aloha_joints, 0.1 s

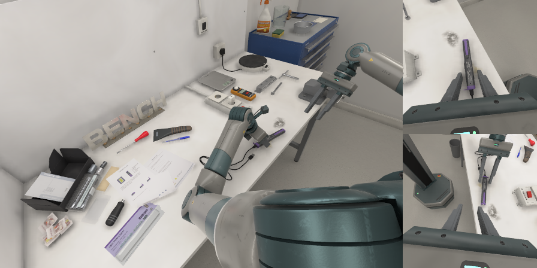R joints 59 19 -46 59 -96 100 -89, 683 -108 990, -28 50 -82, 87 50 1, 46. L joints 27 21 -29 96 -133 80 -28, 644 100 880, 27 -47 -84, -87 -50 0, 46. Torso joints 850. Camera 35 326 1568, 70 6 -71, -1 -100 -9
[0.468, 0.358, -0.501, 1.673, -2.323, 1.393, -0.489, 0.36, 1.034, 0.336, -0.811, 1.036, -1.678, 1.739, -1.550, 0.36, 0.850]

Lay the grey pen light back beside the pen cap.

[0.469, 0.357, -0.501, 1.672, -2.323, 1.393, -0.488, 0.05, 1.034, 0.337, -0.811, 1.036, -1.678, 1.738, -1.550, 0.36, 0.850]
